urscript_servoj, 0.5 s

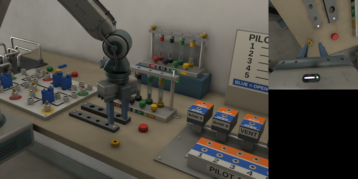R joints 55 21 -8 115 4 44 -135, 274 -388 934, 1 0 -100, 94 -34 1, 37. Torso joints 490. Base. Camera -357 -849 1369, 77 49 -40, 55 -83 3
servoj([0.9528, 0.3692, -0.1373, 2.0054, 0.0780, 0.7676, -2.3633])
rq_move(168)
set_torso([0.490])
set_base([0.000, 0.000, 0.0000])

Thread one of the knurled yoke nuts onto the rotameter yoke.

servoj([1.0104, 0.4414, -0.1310, 2.0553, 0.0970, 0.6464, -2.4331])
set_base([0.000, 0.000, 0.0002])
